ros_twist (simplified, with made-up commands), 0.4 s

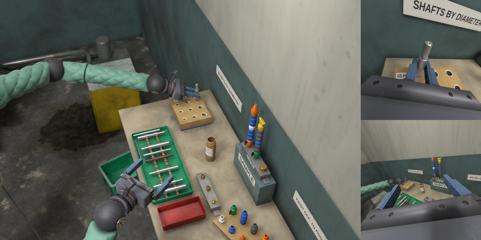R 768 -45 422, 57 82 -7, 82 -57 2, 110. L 930 692 90, 94 3 -33, 3 -100 1, 19. Base. Camera 861 -854 1459, -1 71 -71, 100 -1 -2

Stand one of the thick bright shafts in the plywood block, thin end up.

right_twist: {linear: {x: 0.000, y: 0.000, z: 0.000}, angular: {x: 0.00, y: 0.00, z: 0.00}}
right_gripper: {position: 0.110}
left_twist: {linear: {x: -0.002, y: 0.002, z: -0.023}, angular: {x: 0.00, y: 0.00, z: 0.00}}
left_gripper: {position: 0.000}
cmd_vel: {linear: {x: 0.000, y: 0.000}, angular: {z: 0.000}}
